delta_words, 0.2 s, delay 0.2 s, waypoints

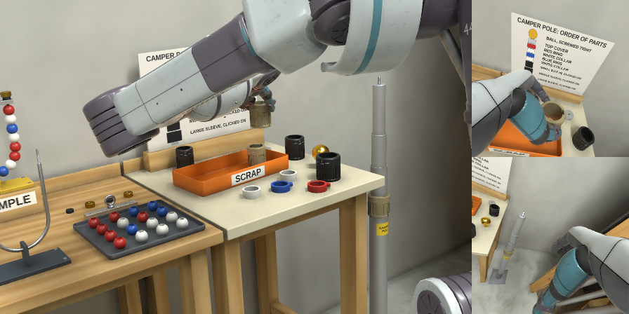R 626 201 1493, 0 100 0, -18 0 98, 119, tips 21 -14 152, 30 130 154, 6 130 155. L 42 345 1641, 38 70 60, 84 0 -54, 33, tips 22 -22 153, 22 -95 155, 9 -56 78. Camera 1367, -2 29 96, 100 7 0

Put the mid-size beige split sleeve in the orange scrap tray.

R right 1 up 1 tipaway 0t500500500i500500500 L left 88 down 57 near 16 ccw 2 close 15t503468492i503532492m500500500
